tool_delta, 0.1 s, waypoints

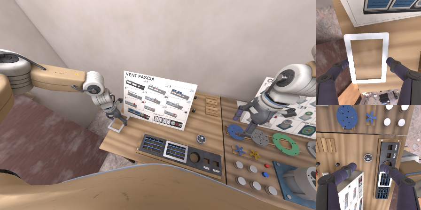R 323 396 183, 0 100 0, -28 0 -96, 50, tips 0 -34 146, 0 33 146. L -240 586 295, 0 100 0, 92 0 -39, 78, tips 0 46 146, 0 -48 147. Base. Camera 647, 0 81 58, 100 0 0

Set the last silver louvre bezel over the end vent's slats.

R500500500499500499499t500500500i500500500 L495532481500500475485t500483498i500524498 B500500500
